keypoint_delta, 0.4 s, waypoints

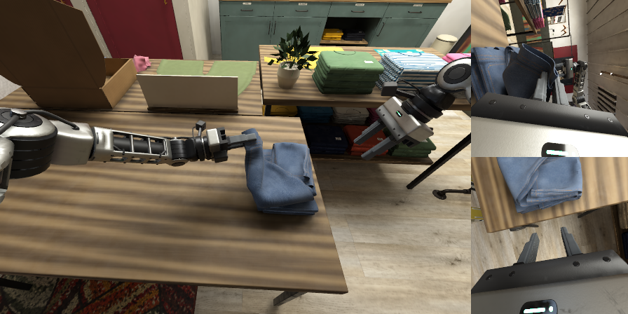R 336 361 351, -42 91 2, 5 0 100, 44. L 44 375 398, 97 -3 23, 5 -94 -34, 11. Base. Head 0 49. Camera 1342, 0 75 66, 100 0 0

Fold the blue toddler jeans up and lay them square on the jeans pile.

R500500500 L528501515501501487503491487 E501500
